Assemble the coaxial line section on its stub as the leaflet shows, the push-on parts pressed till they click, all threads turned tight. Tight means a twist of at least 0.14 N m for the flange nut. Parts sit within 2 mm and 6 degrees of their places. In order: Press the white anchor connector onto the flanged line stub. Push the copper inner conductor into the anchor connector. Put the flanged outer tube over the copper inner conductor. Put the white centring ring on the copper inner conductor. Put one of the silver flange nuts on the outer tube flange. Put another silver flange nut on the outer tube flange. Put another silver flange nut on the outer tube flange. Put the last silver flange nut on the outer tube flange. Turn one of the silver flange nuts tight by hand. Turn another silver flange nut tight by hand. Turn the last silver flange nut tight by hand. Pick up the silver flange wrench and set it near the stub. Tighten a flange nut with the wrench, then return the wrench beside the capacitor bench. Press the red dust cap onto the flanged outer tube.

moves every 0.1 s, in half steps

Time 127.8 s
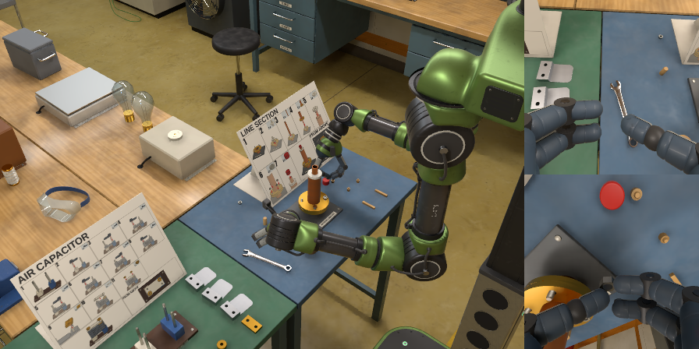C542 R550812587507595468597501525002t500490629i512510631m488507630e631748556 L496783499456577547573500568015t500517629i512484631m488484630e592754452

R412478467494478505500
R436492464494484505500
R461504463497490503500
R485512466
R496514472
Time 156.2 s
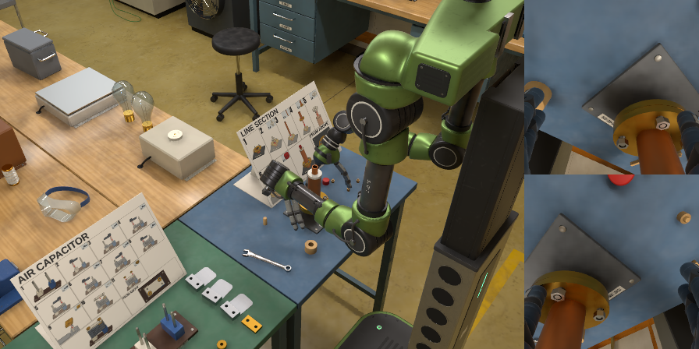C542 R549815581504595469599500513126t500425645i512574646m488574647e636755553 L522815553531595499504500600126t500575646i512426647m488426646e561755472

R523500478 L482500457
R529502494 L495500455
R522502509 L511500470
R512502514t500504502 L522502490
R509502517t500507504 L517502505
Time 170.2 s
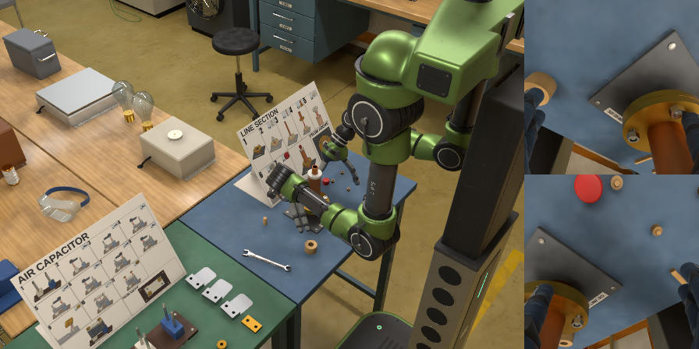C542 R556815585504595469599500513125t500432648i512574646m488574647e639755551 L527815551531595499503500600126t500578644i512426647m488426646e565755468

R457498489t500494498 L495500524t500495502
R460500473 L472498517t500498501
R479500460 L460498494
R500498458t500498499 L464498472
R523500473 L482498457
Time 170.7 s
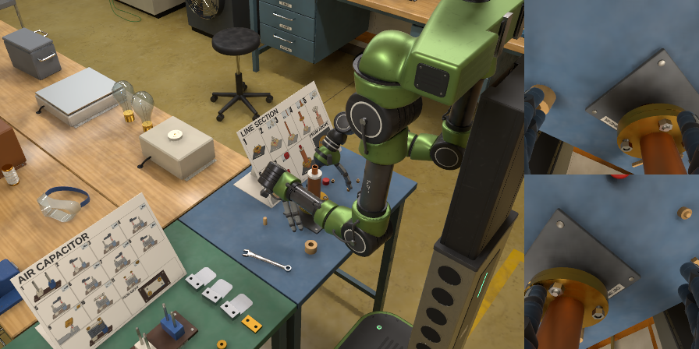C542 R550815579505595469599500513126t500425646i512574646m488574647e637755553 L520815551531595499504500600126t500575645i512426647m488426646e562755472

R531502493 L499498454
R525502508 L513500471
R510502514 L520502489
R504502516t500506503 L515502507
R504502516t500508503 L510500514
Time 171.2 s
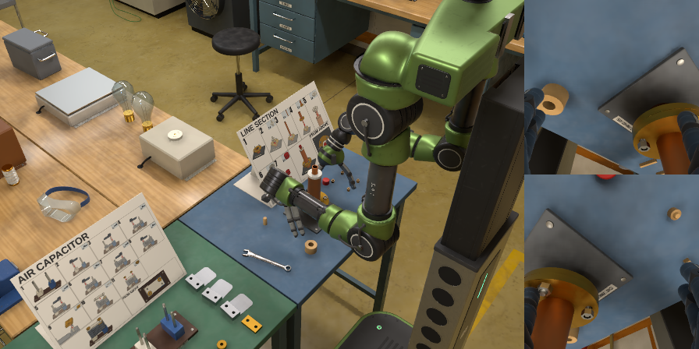C542 R552815581504595469599500514126t500420643i512574646m488574647e639754551 L522815547531595499503500600126t500575645i512426647m488426646e565754469

R509502513t500509504 L510500516
R513502512t500509504 L514500515t500501500
R516502509t500509504 L517500513
R516502509t500510504 L522500511t500503499
R510502514t500510504 L526502504
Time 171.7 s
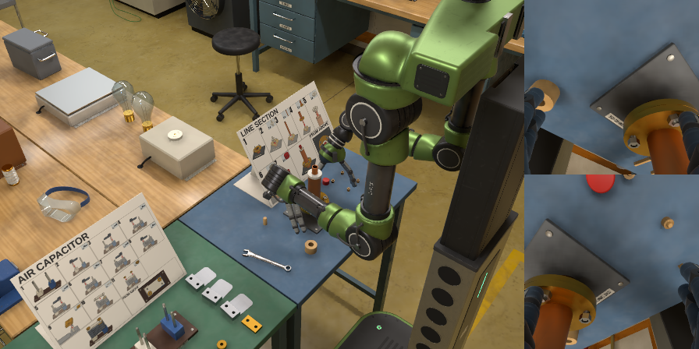C542 R554815584503595469599501513126t500424645i512574646m488574647e639754551 L523815550531595500502499600126t500578644i512426647m488426646e564755469

R502500520t500510504 L525502501
R488500513 L522500509
R475498501t500500501 L514500521t500496502
R472500483t500495498 L495500524t500496502
R474498475t500494497 L473498515
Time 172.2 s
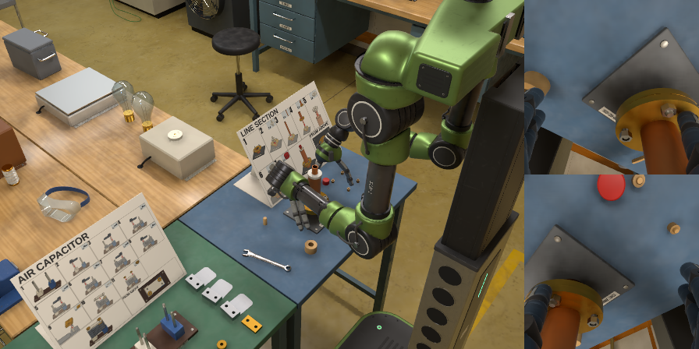C542 R550815584504595469599500513126t500429647i512574646m488574647e636755554 L526815553531595499504500600126t500575646i512426647m488426646e563755470

R486498479t500495497 L462498495
Rt500496498 L464498472
L479498458
Rt500499500 L497498455
Rt500501500 L513500471
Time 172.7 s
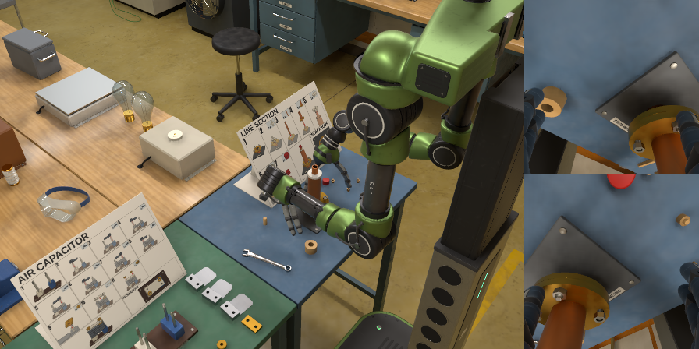C542 R549815582505595469599500513126t500424645i512574646m488574647e636755554 L520815547531595499504500600126t500575646i512426647m488426646e563755470

Rt500501501 L522502488
L515502505
R500500500 L510502509t500501500
L509502511
L511502512t500502499
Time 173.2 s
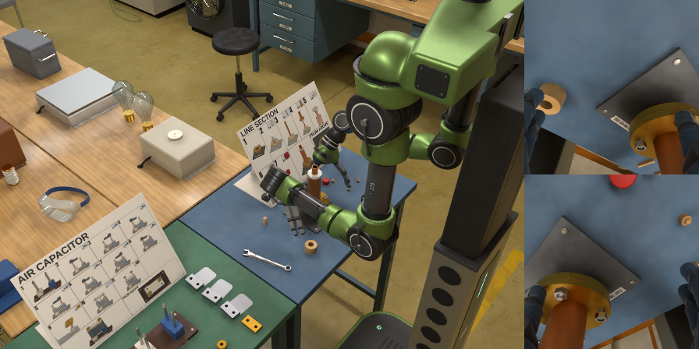C542 R549815582505595469599500513126t500425646i512574646m488574647e636755554 L522815548531595500503499600126t500574647i512426647m488426646e565754469

L513502512
L515500511t500503498
L518500510
L520502508
L516500515
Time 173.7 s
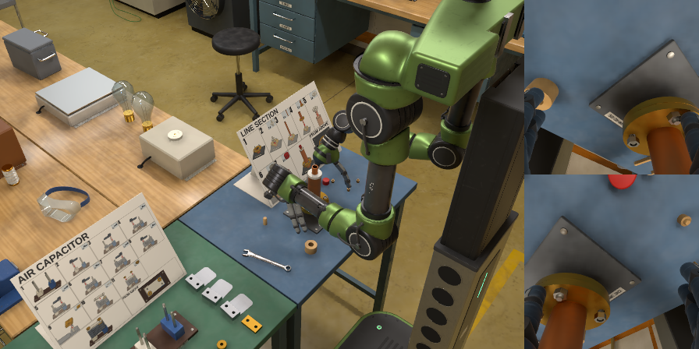C542 R549815582504595469599500513126t500425646i512574646m488574647e636755554 L524815550531595500503499600126t500579644i512426647m488426646e564755469

L509498526t500498501
L497498524t500497501
L489498515t500498501
L491500503
hold
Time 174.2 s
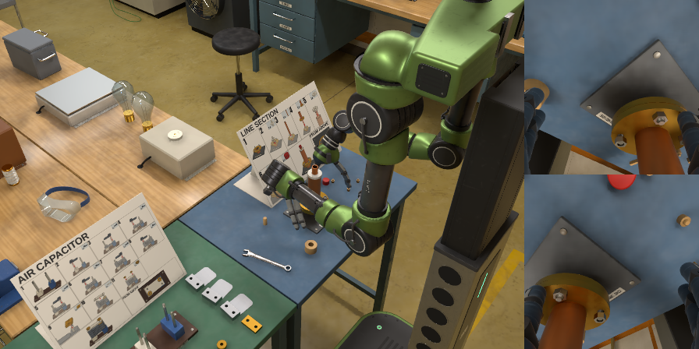C542 R549815582504595469599500513126t500425646i512574646m488574647e636755554 L523815554531595499504500600126t500576645i512426647m488426646e562755472

L501498498
hold
hold
hold
R505500483 L488500486
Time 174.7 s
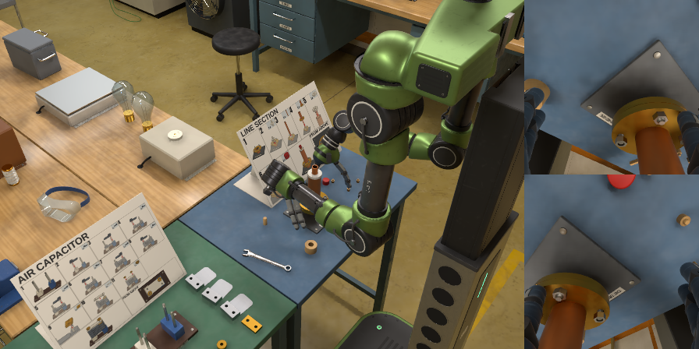C542 R549815582504595469599500513126t500425646i512574646m488574647e636755554 L523815554531595499504500600126t500575645i512426647m488426646e562755472

R511500470 L478500470
R523500478 L482498457
R531500495 L496498453
R524502509 L512500468
R512502514t500503501 L522502488
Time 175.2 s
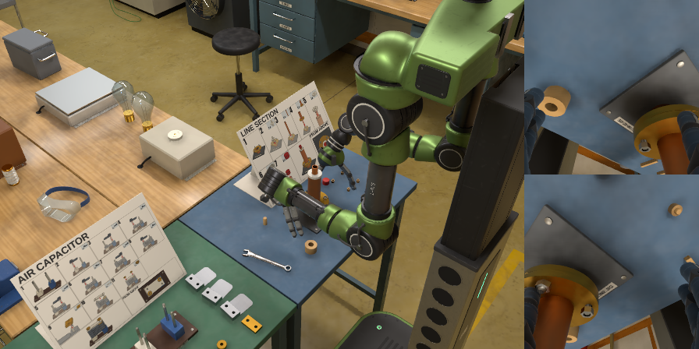C542 R553815580504595469599500514126t500419643i512574646m488574647e640754551 L521815546531595499504500600126t500575645i512426647m488426646e564755469

R507502517t500507502 L517502507
R507502519t500508503 L510502516
R512502516t500509503 L511502518
R517502512t500509504 L514500517
R522504504t500509504 L517500512
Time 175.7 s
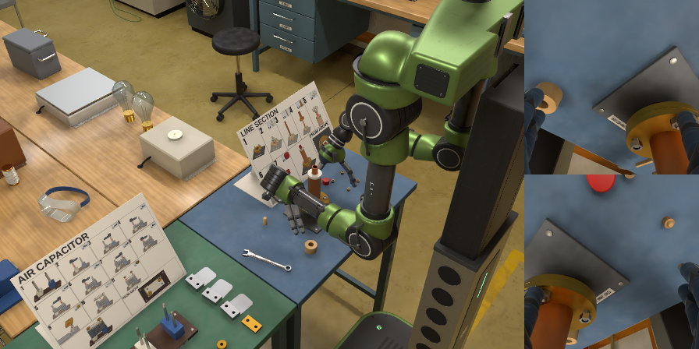C542 R554815583503595469599501513126t500423644i512574646m488574647e639754551 L522815549531595500503499600126t500575645i512426647m488426646e564755469

R523502501t500508504 L521500506t500501500
R519502506 L523502501
R510500514t500507503 L523502499t500498501
R490500514 L520500510t500495502
R469500507t500499500 L512498522
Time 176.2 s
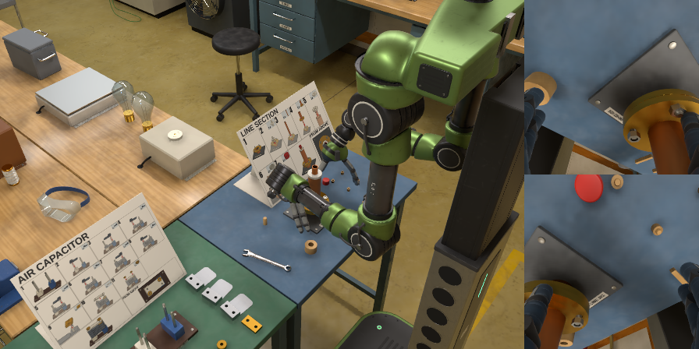C542 R555815585504595469599500513126t500431648i512574646m488574647e639755551 L527815551531595499504500600126t500577645i512426647m488426646e565755468

R457498489t500495498 L492498525t500494502
R461500476t500495498 L476498518t500498501
R476498476 L477498508t500501500
Rt500498499
R500498494
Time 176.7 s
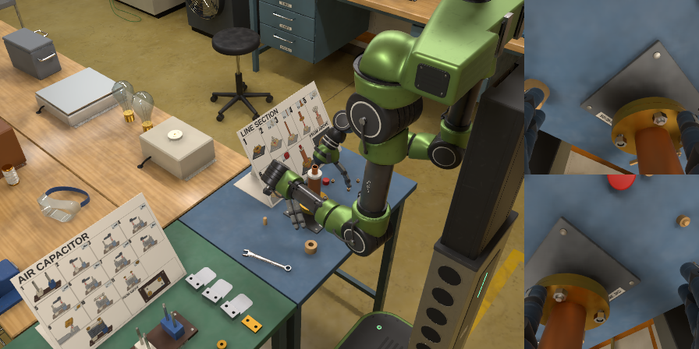C542 R549815582505595469599499513126t500425646i512574646m488574647e636755554 L523815554531595499504500600126t500575646i512426647m488426646e562755472

hold
hold
L500500500
hold
hold
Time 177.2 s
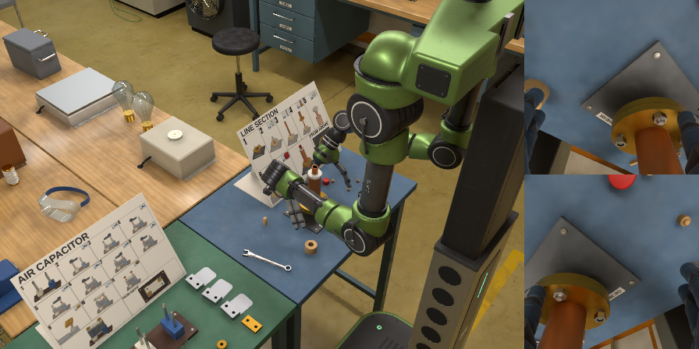C542 R549815582504595469599500513126t500425645i512574646m488574647e636755554 L523815554531595499504500600126t500576646i512426647m488426646e562755472

hold
R507500483 L488498484
R513500471 L478498468
R523500478 L482498457
R529502494 L497500455
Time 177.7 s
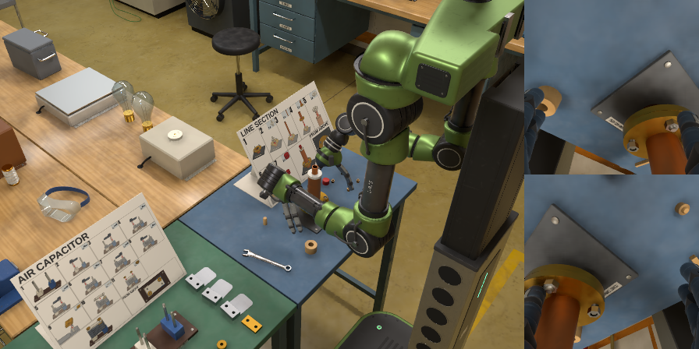C542 R551815579504595469599500513126t500424645i512574646m488574647e638755552 L520815549531595499504500600126t500576646i512426647m488426646e562755471

R523502507 L511502470
R511500512t500503501 L521502487
R506500514t500506503 L517500505
R506502516t500508503 L511500512t500499500
R508504515t500508504 L509502513
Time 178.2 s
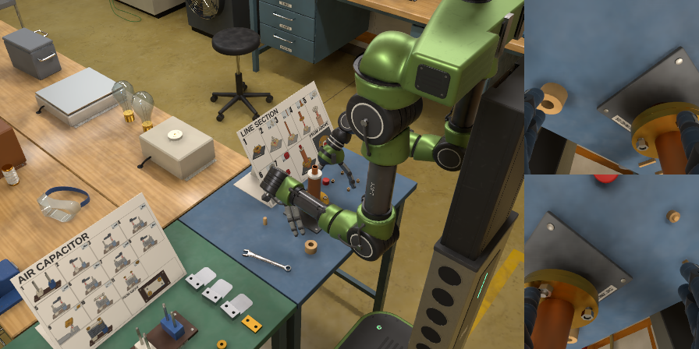C542 R553815581504595469599501514126t500421643i512574646m488574647e639754551 L522815547531595500503500600126t500574646i512426647m488426646e565754469

R511504512t500509504 L509502513
R514502508t500509504 L513502512
R516502509t500510504 L515502511
R510502516t500511504 L518502510t500505498
R502502520t500510504 L522502509
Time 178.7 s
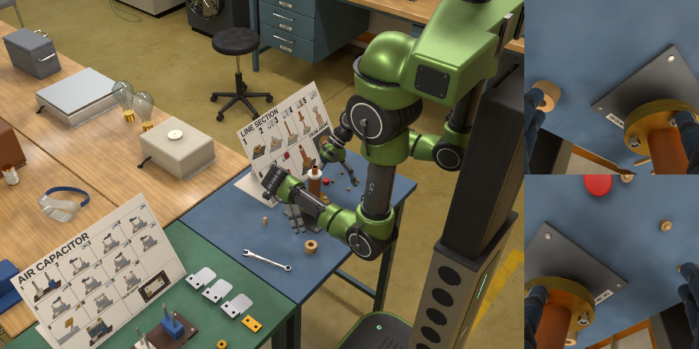C542 R554815584504595469599500513126t500429647i512574646m488574647e639755551 L523815550531595501502499600126t500576645i512426647m488426646e564755469

R488500513 L519502518t500504499
R477498501t500501501 L511500526
R474498484t500495498 L497498524t500498501
R474498475t500493497 L488498513t500498501
R484498478 L489498503t500498501
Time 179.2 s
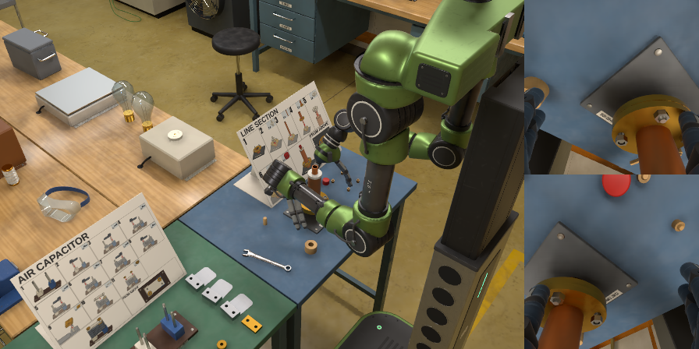C542 R549815583505595469599500513126t500427646i512574646m488574647e636755554 L524815554531595499504500600126t500577645i512426647m488426646e562755471

Rt500496498
L501498498t500499500
Rt500499500
hold
hold
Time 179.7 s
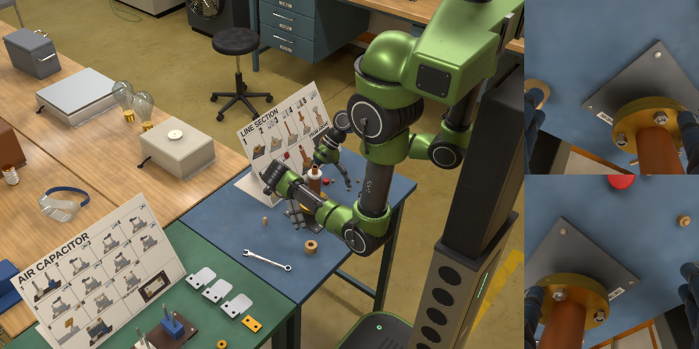C542 R549815582504595469599500513126t500424645i512574646m488574647e636755554 L523815554531595499504500600126t500575645i512426647m488426646e562755472

Rt500501500 L488500486
L478500470
L482500457
L495498455
L511500470
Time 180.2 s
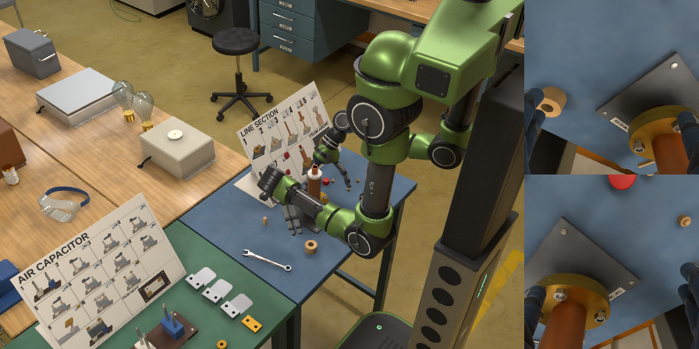C542 R549815582504595469599500513126t500425645i512574646m488574647e636755554 L520815547531595499504500600126t500575645i512426647m488426646e563755470

L522502488
L517502505
L511500512
L512502514
L514502515
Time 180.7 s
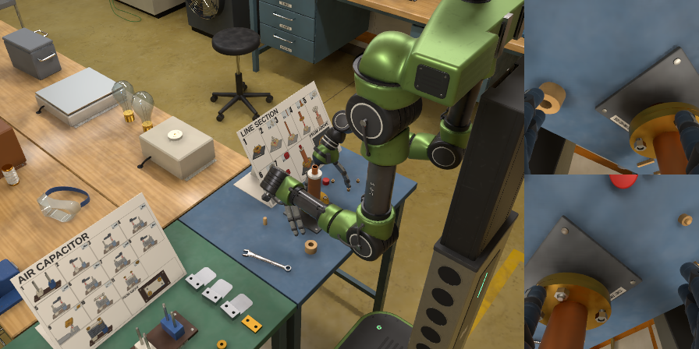C542 R548815582505595469599500513126t500425645i512574646m488574647e635755554 L522815548531595500502500600126t500573646i512426647m488426646e565754469

L517500513t500503499
L522500511
L525502506t500504499
L525504501
L520502510t500497501
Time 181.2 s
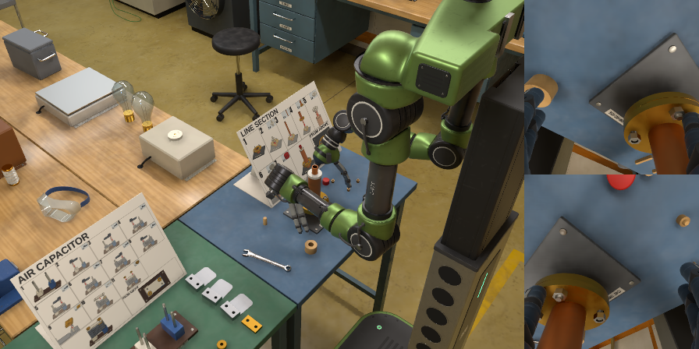C542 R549815582504595469599500513126t500425645i512574646m488574647e636755554 L526815550531595500503499600126t500580644i512426647m488426646e565754468

L514500521
L493498523t500496501
L476496518t500498501
L474496509
hold
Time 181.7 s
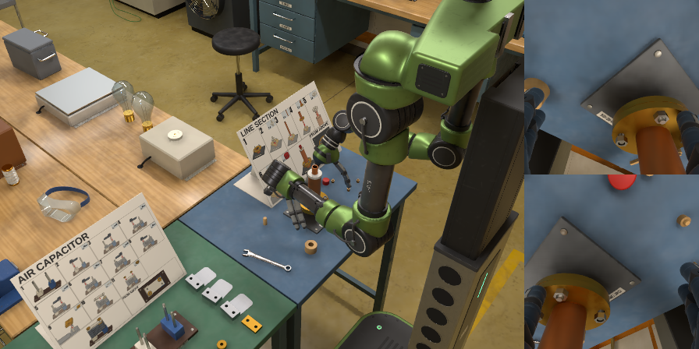C542 R549815582505595469599500513126t500425645i512574646m488574647e636755554 L523815554531595499504500600126t500575646i512426647m488426646e562755472

L498498499
hold
hold
hold
hold
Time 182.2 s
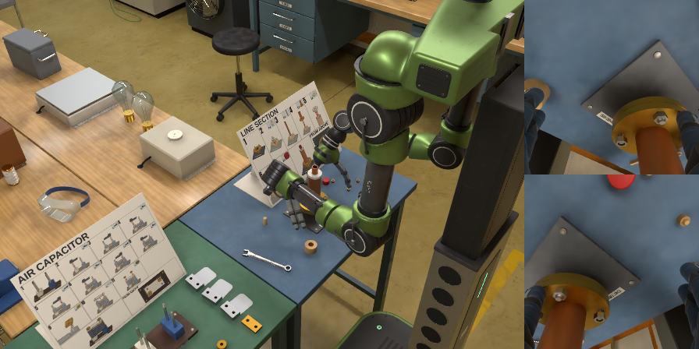C542 R549815582504595469599500513126t500425645i512574646m488574647e636755554 L523815554531595499504500600126t500575646i512426647m488426646e562755472

R500486513 L486486498
R503472526502496501500 L474472496501504502500
R510470530511474505500 L470470489505524510500
R519478527519450512500 L475478478513548521500
R528486519528430519500 L483488468517570528500
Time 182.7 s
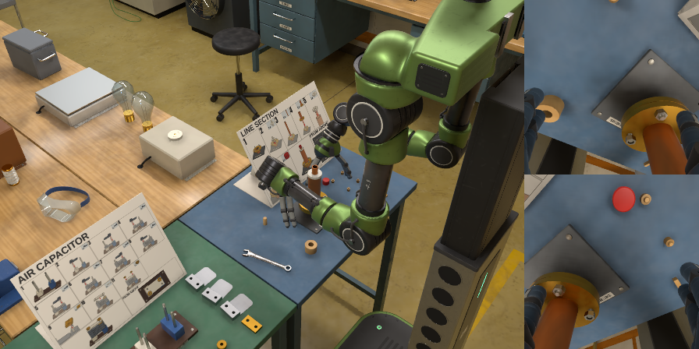C542 R551811588505597478595502532126t500425645i512574646m488574647e634755555 L518811552523597498523496597126t500575646i512426647m488426646e561755473

R533492514531422522500 L490492464522580532500
R532496505530418524500 L498496466524584530500
R526498497528416525500 L506496473525584528500
R512498487525414528500 L516498488527584527500
R501498475522414532500 L525500501527584527500
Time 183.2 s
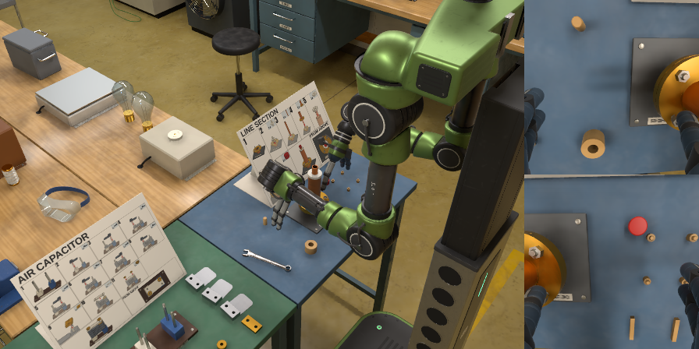C542 R556810588491600500554505584126t500425645i512574646m488574647e639755551 L518810546501599510578492562126t500575646i512426647m488426646e564755469

R491498468519418533500 L532500512530582526500
R485500466518424531500 L533502516528576523500
R483506472513438525500 L528504519524562518500
R484508478509454519500 L521508519517544513500
R490506486505474512500 L512506514510526507500
